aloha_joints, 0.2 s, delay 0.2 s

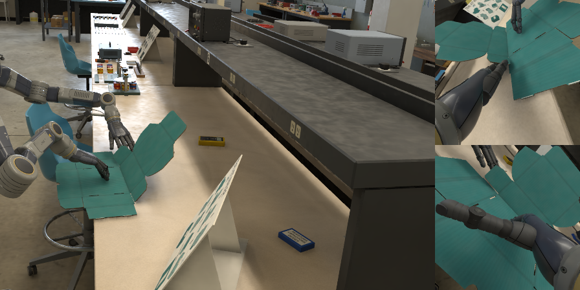R joints 57 55 -111 120 15 -68 60, 419 -97 890, 9 2 -100, 96 26 10, 90, tips 122 3 33, 21 106 124, 3 109 125, -13 107 122, -29 103 103. L joints 43 63 -81 59 105 -66 -74, 560 174 876, 4 -13 -99, -22 97 -14, 30, tips 56 -104 74, 26 -144 97, 5 -154 102, -18 -144 98, -39 -121 88. Torso joints 607. Base. Camera 279 -1758 1623, 33 88 -33, 94 -33 7
[0.758, 1.100, -1.405, 1.030, 1.832, -1.153, -1.293, 0.31, 0.056, -0.104, 0.074, 0.026, -0.144, 0.097, 0.005, -0.154, 0.102, -0.018, -0.144, 0.098, -0.039, -0.121, 0.088, 0.996, 0.967, -1.931, 2.088, 0.254, -1.179, 1.048, 0.94, 0.122, 0.003, 0.033, 0.021, 0.106, 0.124, 0.003, 0.109, 0.125, -0.013, 0.107, 0.122, -0.029, 0.103, 0.103, 0.607, 0.000, 0.000, 0.000]

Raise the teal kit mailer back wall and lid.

[0.954, 1.166, -1.550, 1.549, 1.585, -1.021, -0.694, 0.31, 0.056, -0.104, 0.074, 0.027, -0.145, 0.095, 0.004, -0.153, 0.103, -0.018, -0.144, 0.098, -0.040, -0.123, 0.085, 0.960, 0.975, -1.910, 2.026, 0.362, -1.185, 1.014, 0.78, 0.122, 0.001, 0.032, 0.021, 0.107, 0.124, 0.008, 0.096, 0.129, -0.013, 0.107, 0.122, -0.028, 0.104, 0.102, 0.606, 0.000, 0.000, 0.000]
